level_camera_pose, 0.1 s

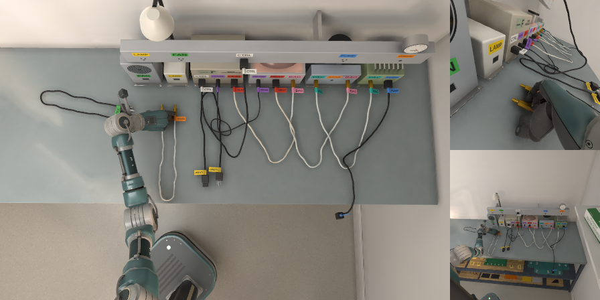R -237 1289 313, 3 95 31, 100 -4 4, 17, tips 17 24 105, 17 69 108, 6 44 74, -10 40 66, -21 39 60. Base. Camera 2125, 0 99 13, 100 0 0
R441822328503595531600496504017t500500500i500500500m500500500r500500500l500500500 B500500500

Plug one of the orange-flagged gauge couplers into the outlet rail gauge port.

R441823328503595531600495504011t501504501i501495500m501500500r500501499l500500501
